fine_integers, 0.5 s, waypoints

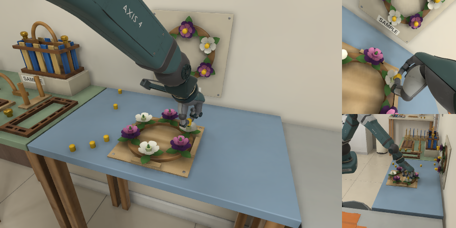R 518 -360 51, 0 0 -100, 77 -64 0, 4, tips 18 33 106, 18 59 108, 7 45 65. Base. Camera -1 -280 407, 85 -4 -52, -4 -100 2
51791,-36019,5089,28430,13362,0,372,1836,3331,10577,1811,5945,10801,670,4460,6527,0,0,0

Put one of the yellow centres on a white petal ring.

51766,-35997,4507,28431,13367,6,6,1736,3531,10577,1854,5573,10645,670,4460,6427,-11,0,3
